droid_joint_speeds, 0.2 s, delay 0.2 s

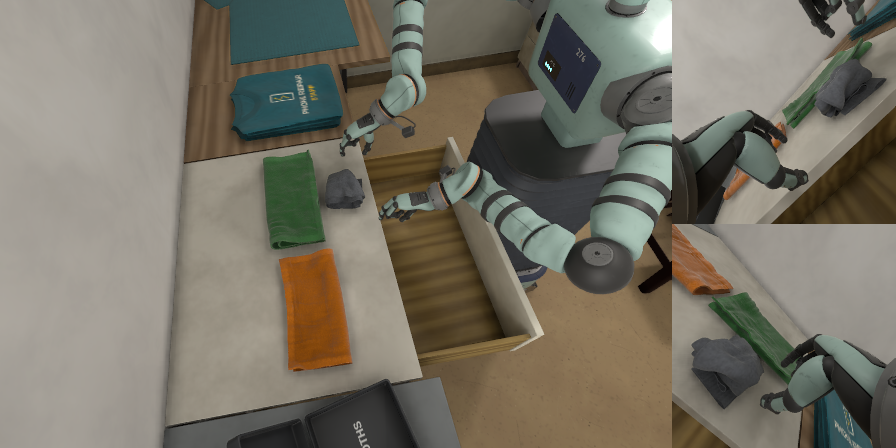R joints 105 32 -103 92 68 -71 122, 580 -3 940, 16 0 -99, 99 2 16, 29, tips 12 10 105, 13 68 105, 6 36 62. L joints 61 63 -78 122 25 -81 119, 518 182 888, 39 -1 -92, -92 3 -39, 30, tips 13 -10 105, 13 -69 106, 5 -36 62. Torso joints 249. Base. Camera 691 626 1648, -4 -51 -86, -99 16 -5

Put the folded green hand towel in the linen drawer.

[-0.22, -0.02, -0.02, -0.82, 0.08, 0.75, -1.01, 0.64, 0.000, 0.000, 0.000, 0.000, 0.000, 0.000, 0.000, 0.000, 0.000, 0.51, -0.38, -0.08, -1.07, 0.79, 0.69, -0.92, 0.63, 0.000, 0.000, 0.000, 0.000, 0.000, 0.000, 0.000, 0.000, 0.000, 0.000, 0.000, 0.000, 0.00]
